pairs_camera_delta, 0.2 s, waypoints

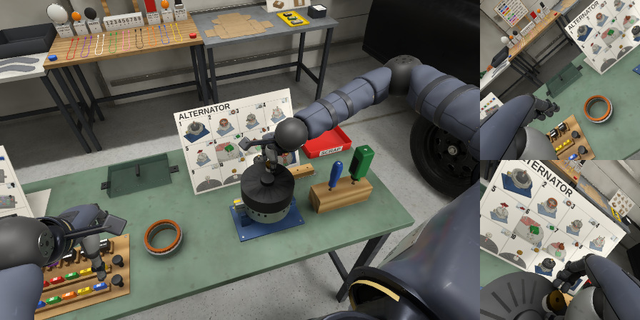R 90 8 820, 5 70 71, -17 -70 69, 36, tips 15 21 124, 24 72 126, 6 72 126, -10 40 66, -22 39 60. L -262 163 530, 5 70 71, 25 68 -68, 96, tips 15 12 123, 21 -106 124, 4 -106 125, -13 -107 122, -28 -104 102. Base. Camera 804, -4 -70 -71

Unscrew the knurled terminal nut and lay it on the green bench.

R: position x=+0 y=+0 z=+0 grip=-9 thumb thumb_x=+0 thumb_y=+4 thumb_z=+0 index index_x=+0 index_y=-6 index_z=+0 middle middle_x=+0 middle_y=-6 middle_z=+0 ring ring_x=+0 ring_y=+0 ring_z=-1 little little_x=+0 little_y=+0 little_z=-1 | L: position x=+0 y=+0 z=+0 | base forward=+0 left=+0 turn_left=+0.0
